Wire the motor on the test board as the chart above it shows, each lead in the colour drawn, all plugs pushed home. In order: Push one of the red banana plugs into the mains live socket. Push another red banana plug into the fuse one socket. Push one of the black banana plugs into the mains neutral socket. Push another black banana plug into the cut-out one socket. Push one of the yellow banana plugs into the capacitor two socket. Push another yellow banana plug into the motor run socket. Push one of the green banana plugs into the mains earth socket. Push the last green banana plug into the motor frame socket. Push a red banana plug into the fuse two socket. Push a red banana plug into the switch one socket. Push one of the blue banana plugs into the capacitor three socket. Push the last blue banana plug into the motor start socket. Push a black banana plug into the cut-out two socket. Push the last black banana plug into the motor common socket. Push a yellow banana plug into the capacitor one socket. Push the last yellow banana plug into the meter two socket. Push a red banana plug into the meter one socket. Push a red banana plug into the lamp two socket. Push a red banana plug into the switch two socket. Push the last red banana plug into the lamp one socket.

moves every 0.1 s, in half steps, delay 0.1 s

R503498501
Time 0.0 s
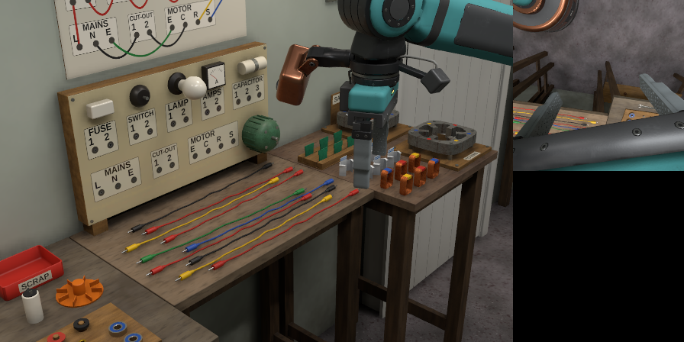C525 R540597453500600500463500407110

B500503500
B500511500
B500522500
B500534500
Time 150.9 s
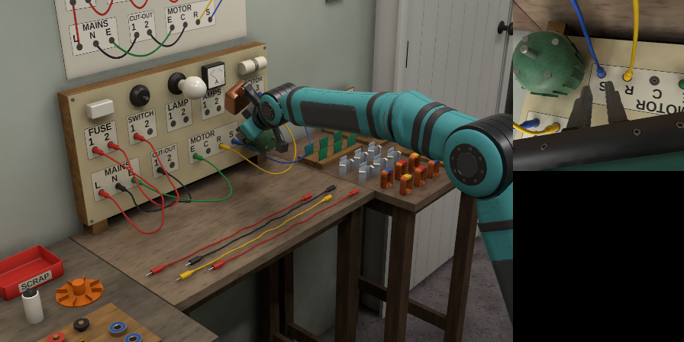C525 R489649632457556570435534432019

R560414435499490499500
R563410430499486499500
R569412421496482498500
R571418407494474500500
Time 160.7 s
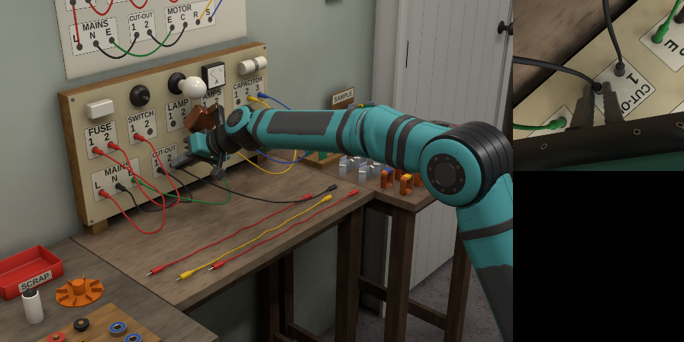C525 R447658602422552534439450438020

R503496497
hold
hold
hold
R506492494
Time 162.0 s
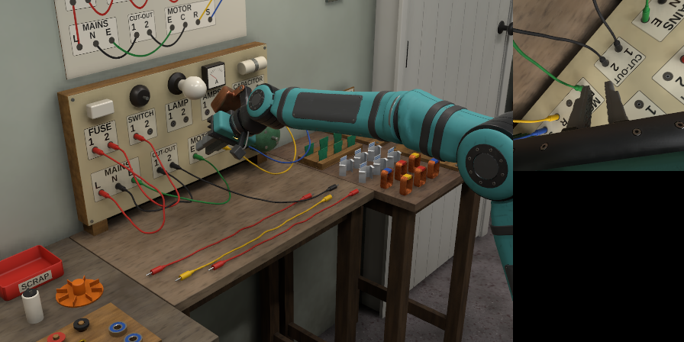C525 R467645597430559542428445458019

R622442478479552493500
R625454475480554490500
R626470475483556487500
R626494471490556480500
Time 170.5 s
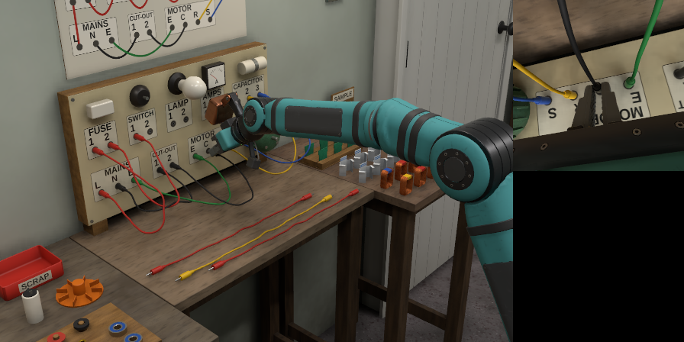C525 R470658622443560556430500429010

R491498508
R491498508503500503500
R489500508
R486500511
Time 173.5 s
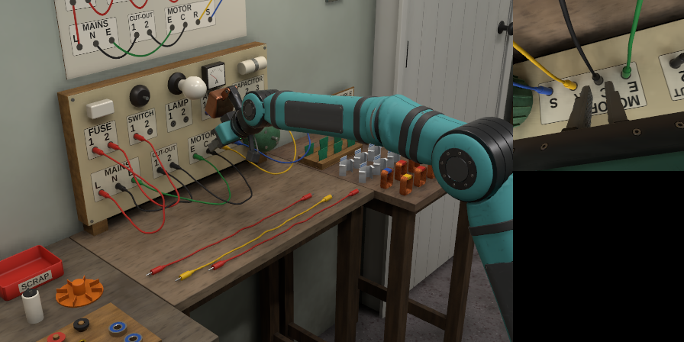C525 R472651619447562558426500433019

R548410438491544489500
R553418435490552490500
R561436428493556490500
R570456423495560492500
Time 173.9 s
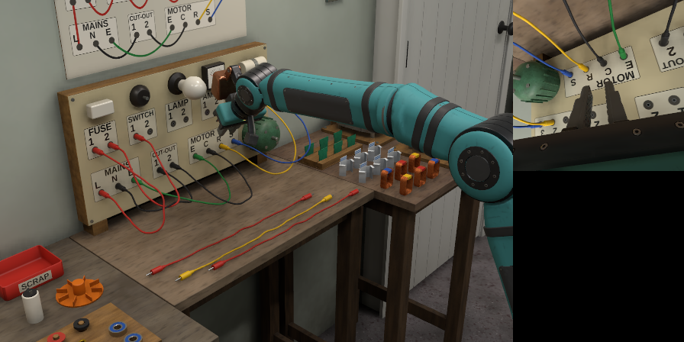C525 R479639610465568565412501452019

R581482417502560492500
R589504417507560494497
R597530418510560495500
R601548424511562494500
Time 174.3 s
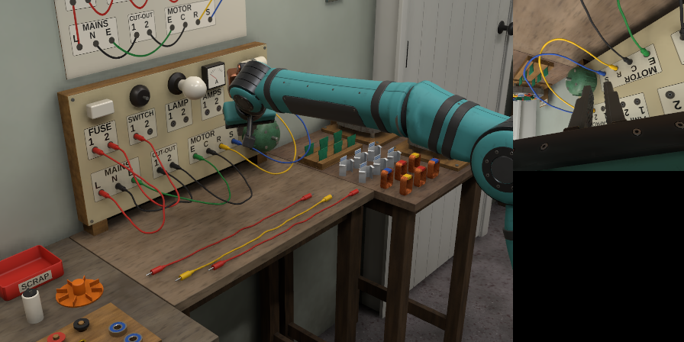C525 R493636596491568573401504485016

R604562437511562495500
R603572452510562494500
R602580473510564497500
R602586490508564499500
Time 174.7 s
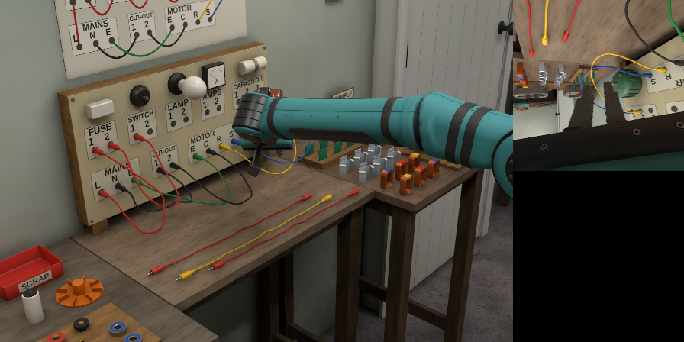C525 R510646587519563575402506520016

R600590509507566502500
R596590523505564502500
R585582530504558505500
R572572532502548503500
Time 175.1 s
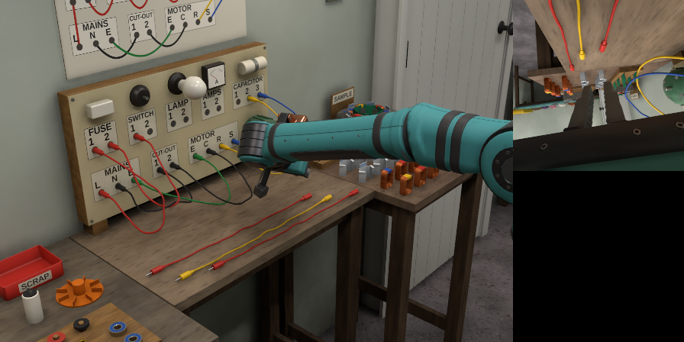C525 R526661588545560566416502555016

R551550523502532503500
R531530513501518502500
R514510503500508500500
hold
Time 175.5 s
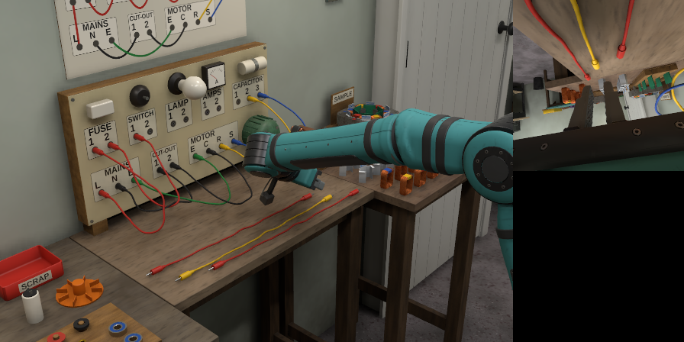C525 R535670593555560558428500569016

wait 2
R501498499
hold
R501500499
hold
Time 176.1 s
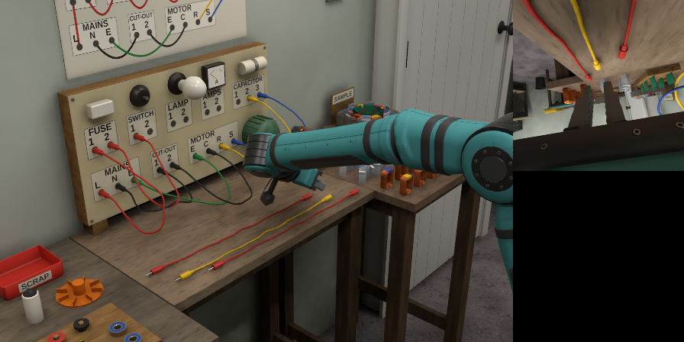C525 R535670593556560557428501570016

R501498499
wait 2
R508504506
R515514513
R528528526501502501500
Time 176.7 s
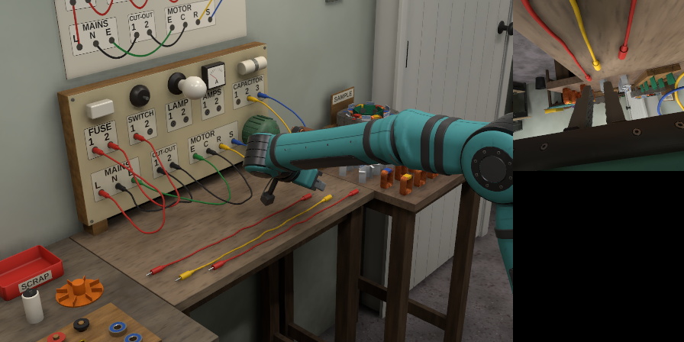C525 R535670593556560557428501570016

R534538534
R529544530
R520544517500502500500
R510532504
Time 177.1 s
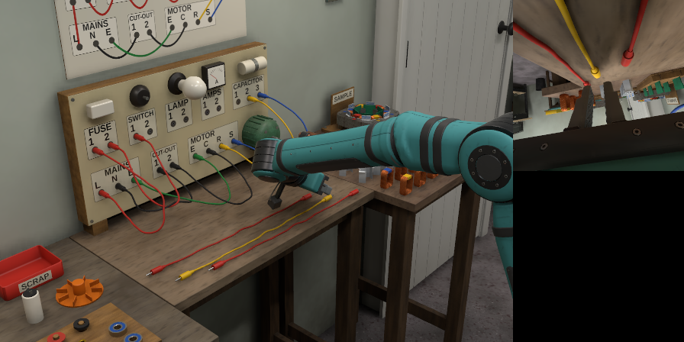C525 R540677598556560557429500571016

R506520500
hold
R501502499
hold
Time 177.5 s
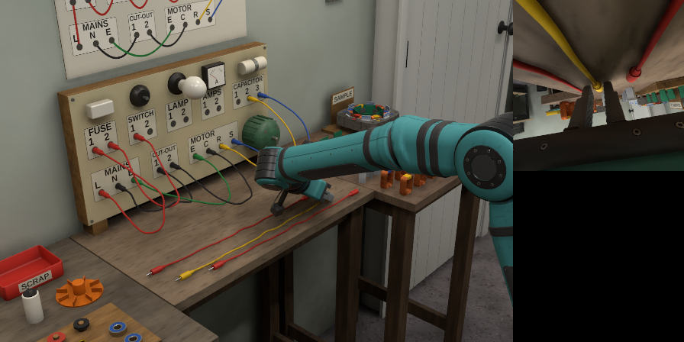C525 R541682599557560556430500571016

R500498497500500500484
hold
hold
hold
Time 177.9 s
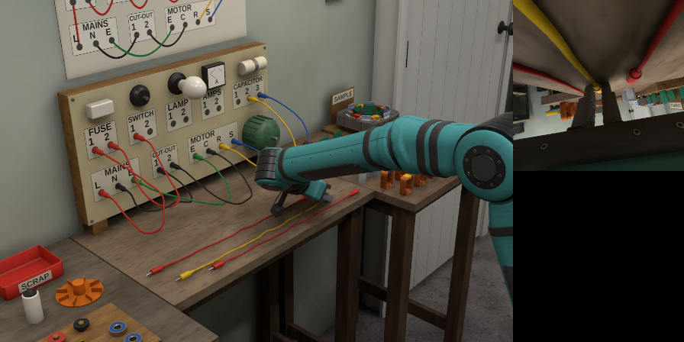C525 R541682599557560556430500571010

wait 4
R500496497
hold
hold
R501486496501498499500
R501470496501496496500
R500432494500488489500
R496398496497478480500
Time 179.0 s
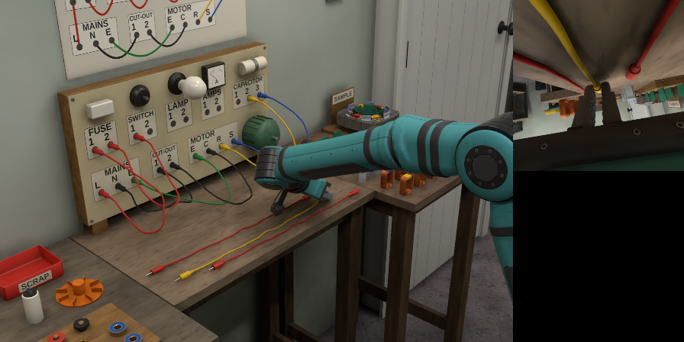C525 R541678599557559558428502569010

R490376498494466470500
R483372502491456463500
R475384507490452456500
R468394513492448454500
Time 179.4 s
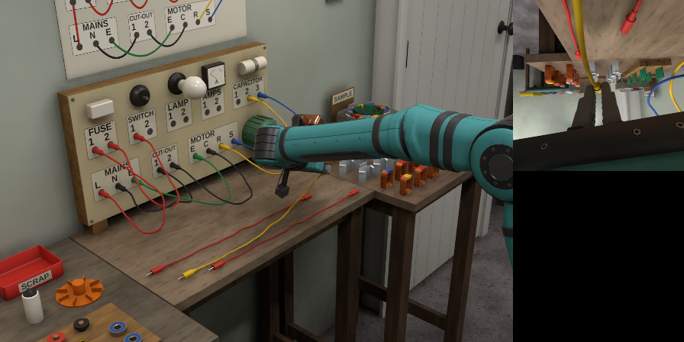C525 R539660599554552566418517554010

R462406518492448453500
R459414526493448452500
R454420530494448450500
R449428535497448450500
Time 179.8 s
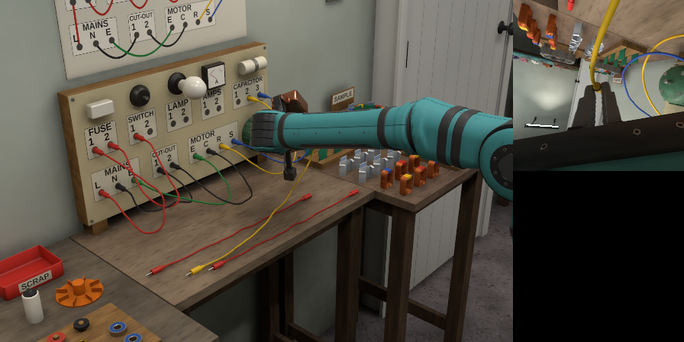C525 R531643604544541580415547523010

R445438540498448449500
R441444542500448449500
R437454546504448449500
R437462549505448450500
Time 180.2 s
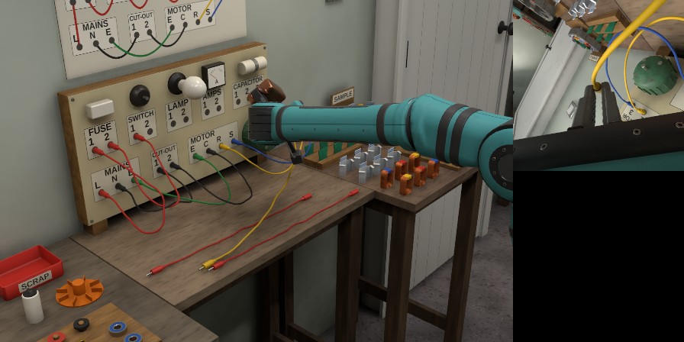C525 R523634610531532590427568501010

R435472553507448450500
R435478556508448451500
R433488560512448451500
R432498565515450450500
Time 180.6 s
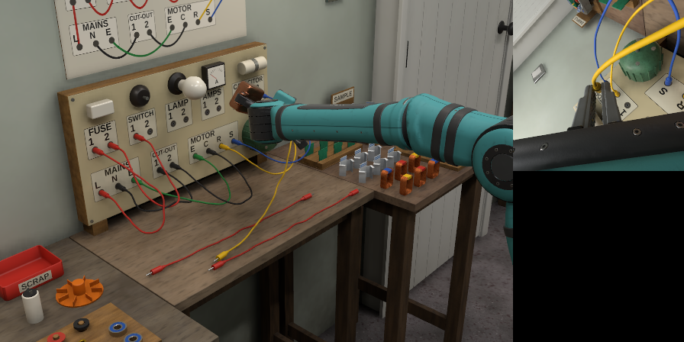C525 R510629621508521598456589485010

R427508570516454453500
R427514575517460457500
R433514570512470470500
R442508559510482483500
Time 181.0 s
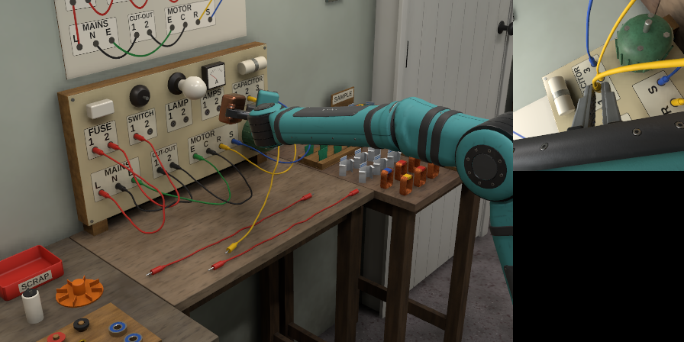C525 R499631632490513599482597486010

R460502539
R476500524
hold
R499496501500498500500
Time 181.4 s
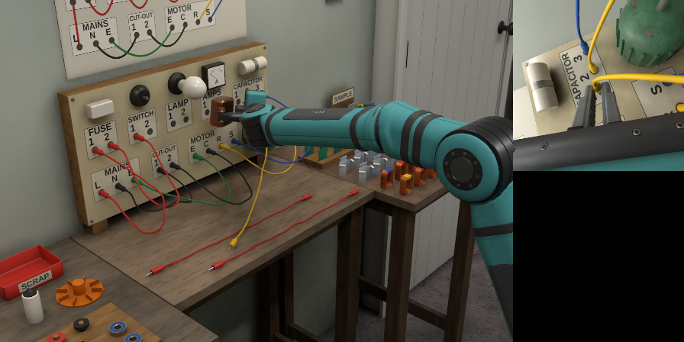C525 R492632639485510598488599488010

hold
hold
hold
hold
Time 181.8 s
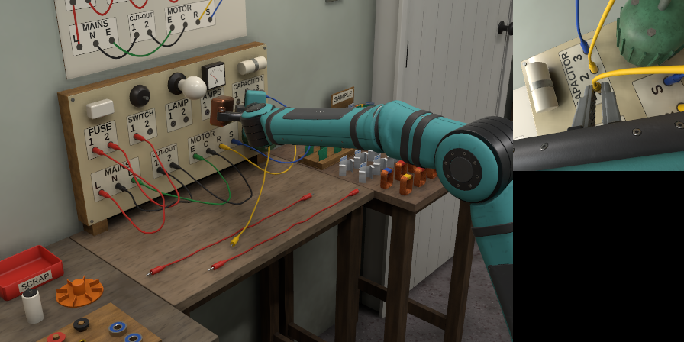C525 R492632639485511598488599488010

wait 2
R500496497
R499498501
R496498504
R494500508
R493498507
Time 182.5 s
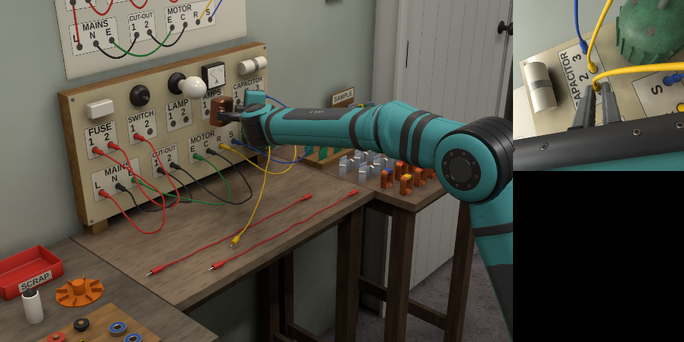C525 R492632640485511598488598487010

R493496507
R491496505
R491496505
R491496505
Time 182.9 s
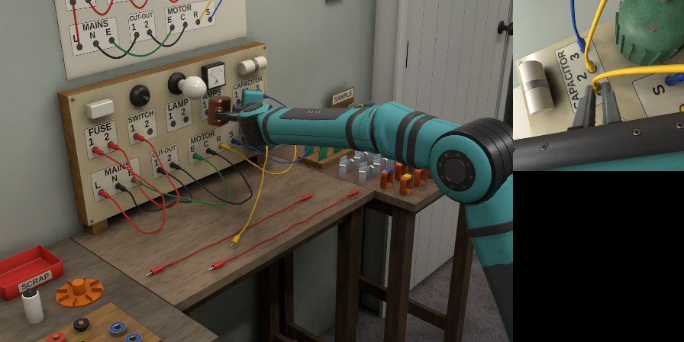C525 R490633641485511598488598487010

R493496507
R491498508
R493498510501498501500
R491498511
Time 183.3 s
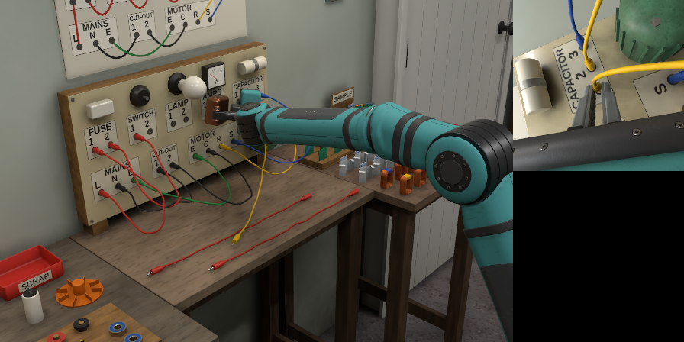C525 R489632642485511598488598487010

R491498511
R489498514500496500500
R487498516
R486498517
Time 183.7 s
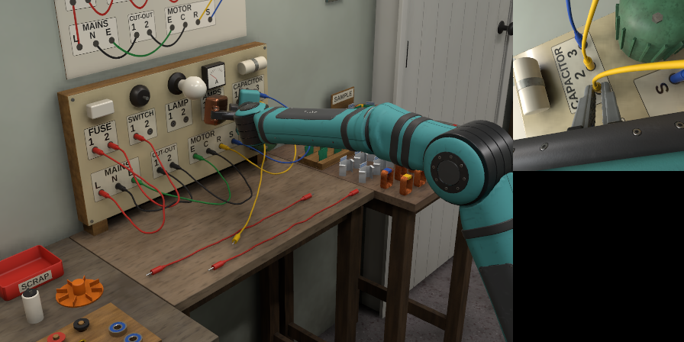C525 R488633643485510598488598488010

hold
R490498513
hold
hold
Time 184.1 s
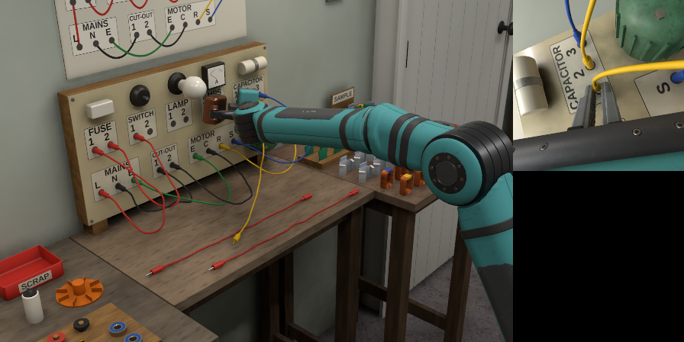C525 R487633644484511598488598487010

R497498506500498500500
R501498499500500500500
R503498497
R503498497500500500510
R501498499500500500509
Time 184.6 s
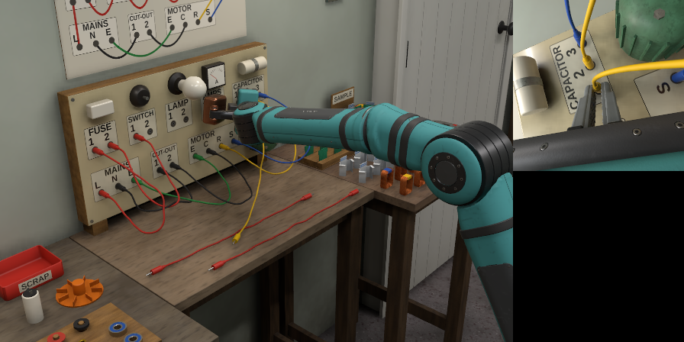C525 R487633644485510598488598488010

hold
hold
hold
hold
hold
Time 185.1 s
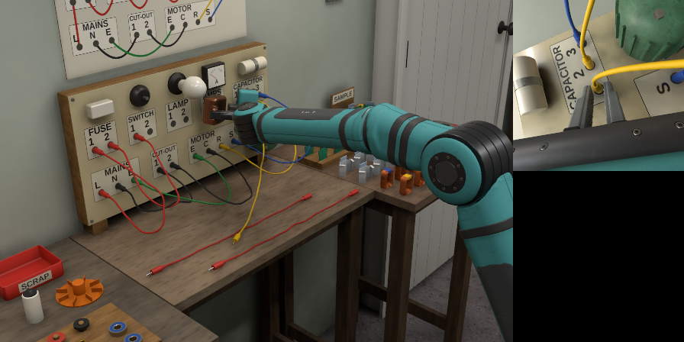C525 R487633644485510598488598488019

hold
hold
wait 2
R504494490
R507492482
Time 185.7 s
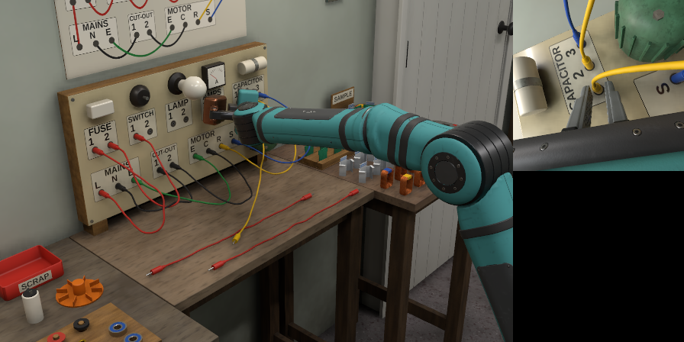C525 R488633644485511598488598488019

R519486462494496500500
R533482445489490500500
R555476433480484499500
R567472430474478500500
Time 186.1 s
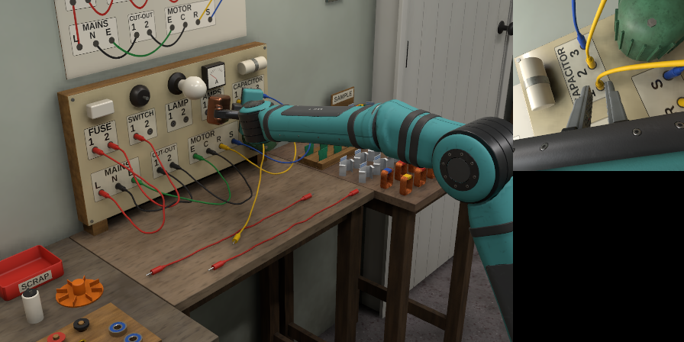C525 R491631638482514597488598484019

R568474436472478501500
R560478443473478499500
R551484452474480499500
R542488457477480498500
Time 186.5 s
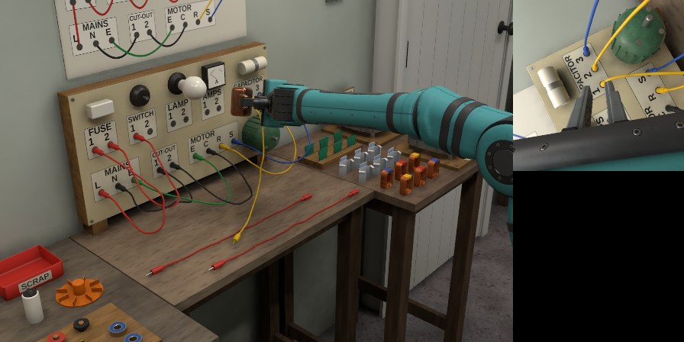C525 R503627627469530590492594466019

R539488461479482498500
R536490462480482499500
R535492459480482499500
R536494455476480498500
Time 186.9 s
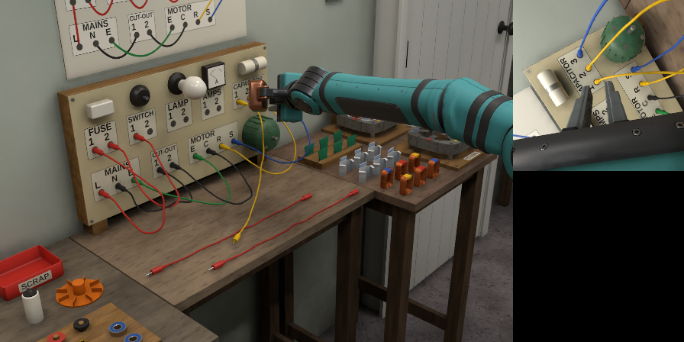C525 R508626621461540583497590456019

R537500446472476498500
R537504435468472497503
R532516421462466495500
R522526407458460495500
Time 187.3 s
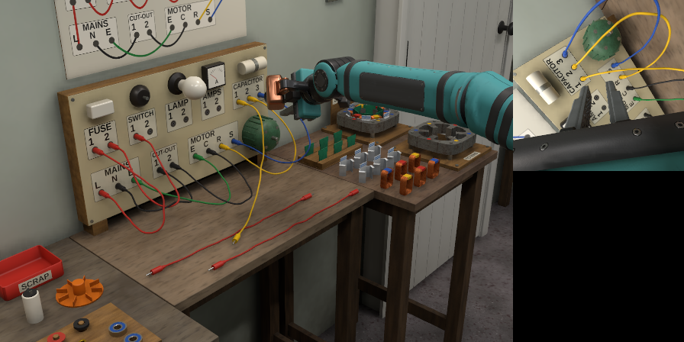C525 R516627611450555567507579440022

R506542394454456495500
R493554387452454494500
R480566384452454493500
R469574387454454493500
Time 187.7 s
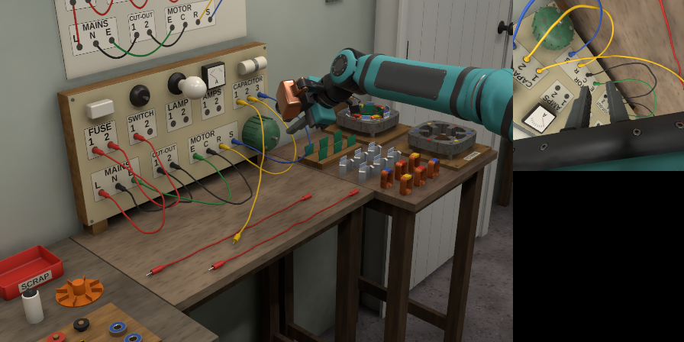C525 R516634595439569540524564427022

R459580390454454492500
R454584394456454492500
R450584397455454491500
R447584403455454491500
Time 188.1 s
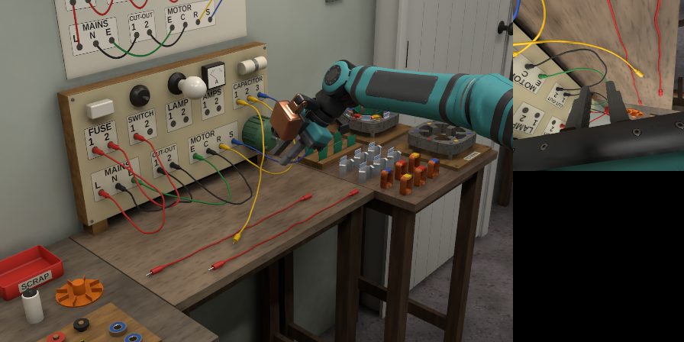C525 R509648577437577504546543422022

R449578413453452491500
R451574428451450492500
R460562447451450494500
R467552465450450495500
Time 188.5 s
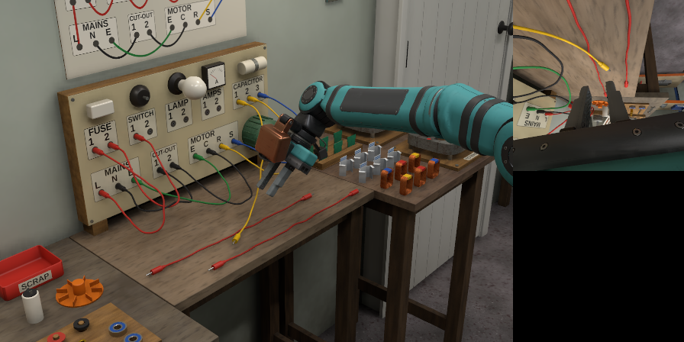C525 R501661563444576467569521430022

R478536482453456497500
R486524496459462498500
R494512502470472500500
R497506502480482499500
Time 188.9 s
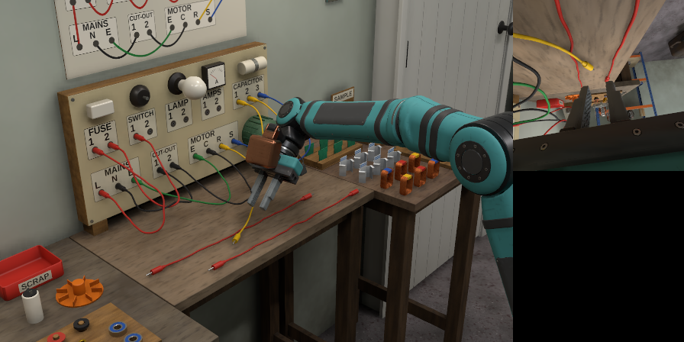C525 R496667561457564436584504447022

hold
hold
hold
R502500492501502502494
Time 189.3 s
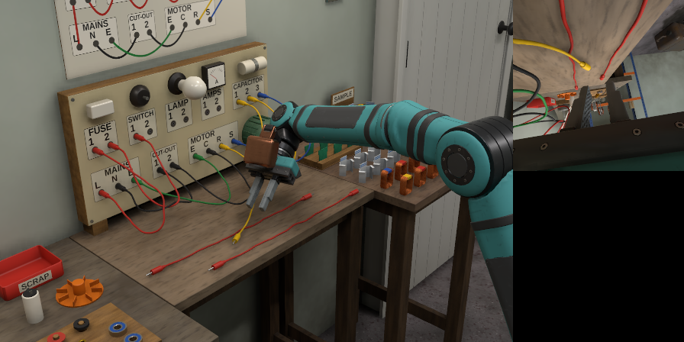C525 R496668561461560430587500451022

R502502483503504505500
R498502460506506510500
R491500440510506513500
R476494426509502511500
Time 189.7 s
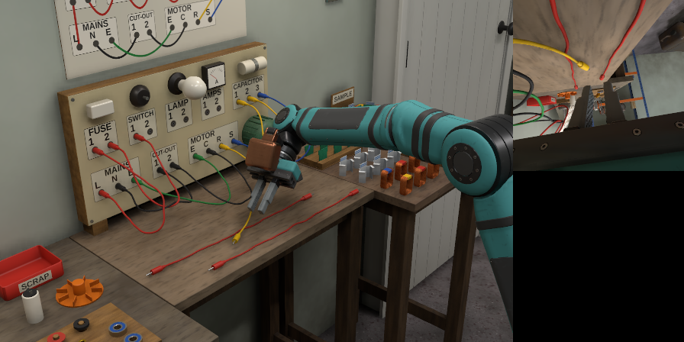C525 R496669558457560432586504449016

R463492426505496504500
R457504451499484498500
R460524484496474493500
R468548516494466490500
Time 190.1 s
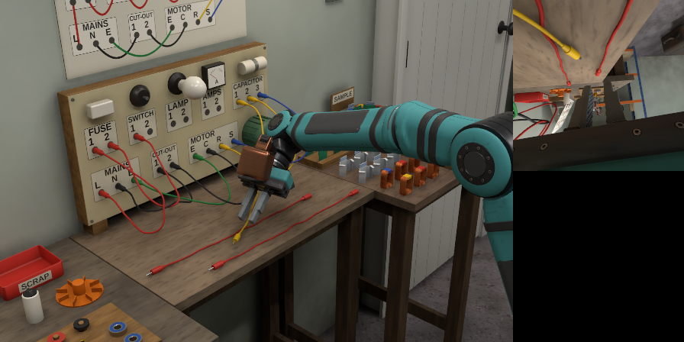C525 R490669547458560432588507453016

R476564532494466488500
R484558529496472491500
R492546518498484494500
R498526507499492498500
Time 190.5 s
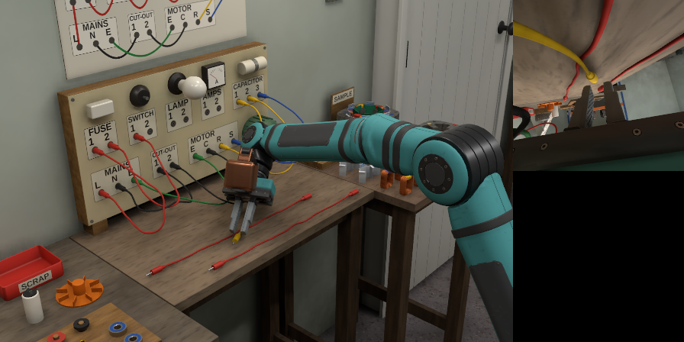C525 R486680552476560424596500471016

hold
R502504499
hold
R501498498500500500484
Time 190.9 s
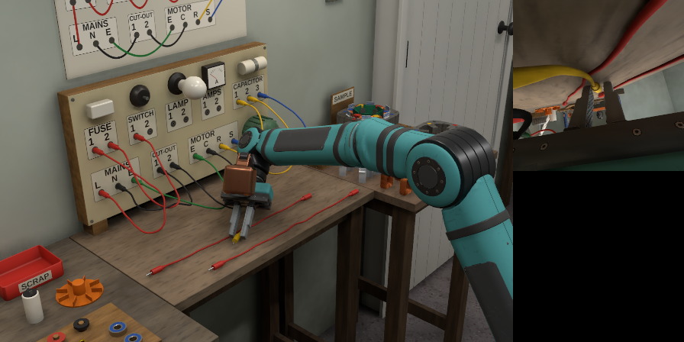C525 R486682553477560423596500472016

hold
hold
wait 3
R501490498502502499500
R501480496504504501500
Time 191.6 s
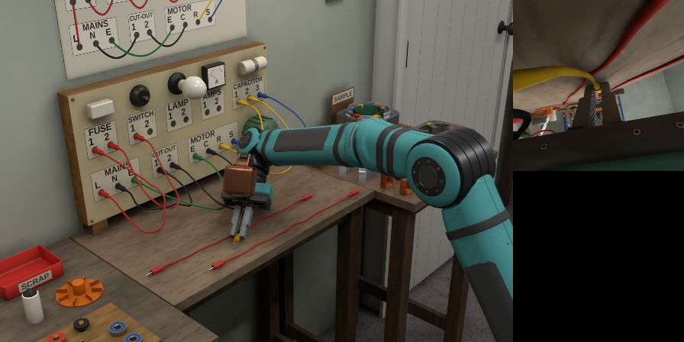C525 R486682553477560423596500472010

R503460489513516502500
R507444481523528506500
R509436476532542507500
R510438475539548507500
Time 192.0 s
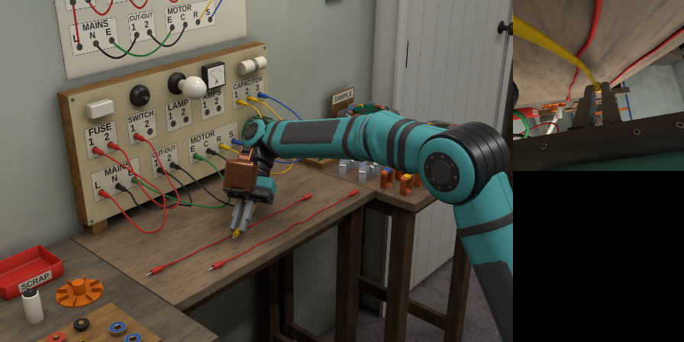C525 R486674550467567434591505459010

R507446477544550506500
R507450478548550506500
R504452481550548504500
R504452485552548504500
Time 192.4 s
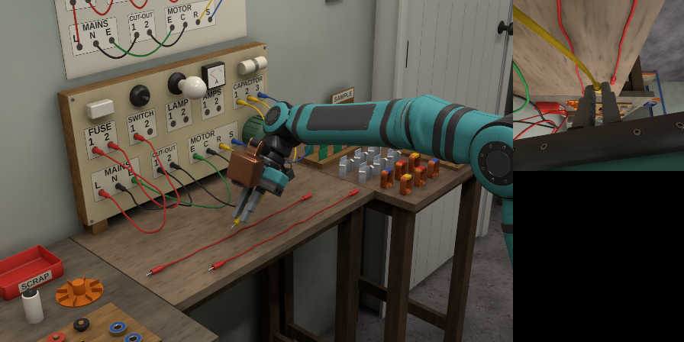C525 R487667547451578461578519440010

R501452489554544503500
R500450494557540500500
R497448500561536498500
R495446509562532498500
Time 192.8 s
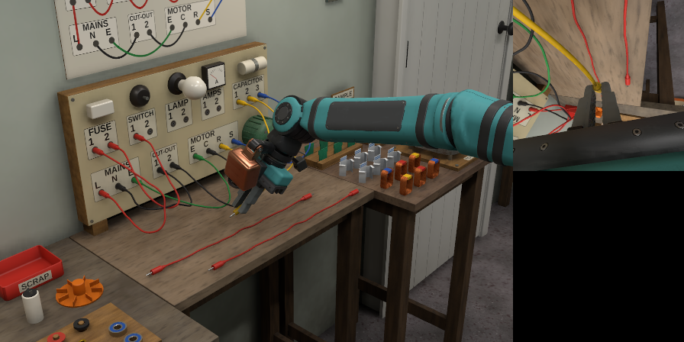C525 R487658546445584505560543432010

R493444517564528497500
R491440529562524495500
R488442542562520495500
R489440556559520496500
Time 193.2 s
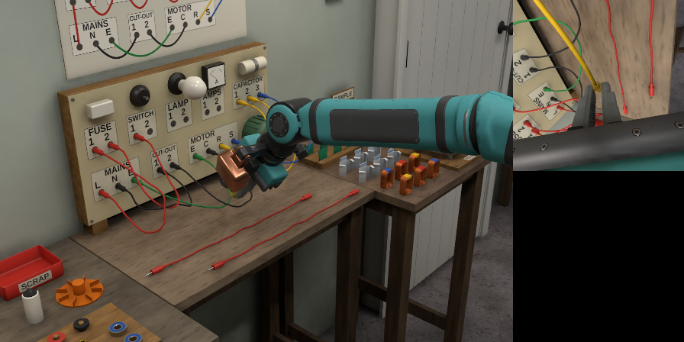C525 R486650550450578538552562441010

R488444573556520497500
R491444588554524502500
R492450603547526507500
R495456614542528513500
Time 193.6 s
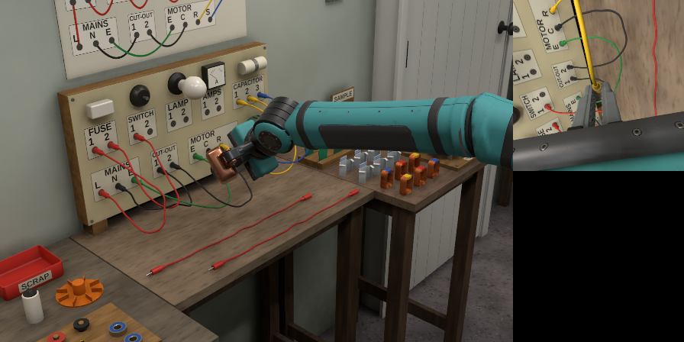C525 R484640564458559569545579459010

R499464620536530519500
R501472625532532522500
R502476627529534528500
R502480630527534529500
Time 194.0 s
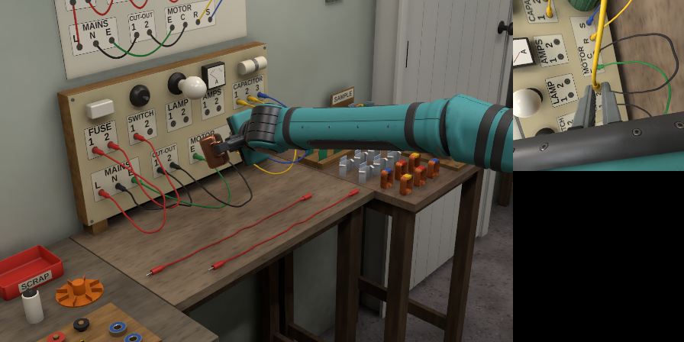C525 R484636582465543583531589467010

R501482633526534534500
R500484637527532535500
R496486640525530536500
R490488636525528534500
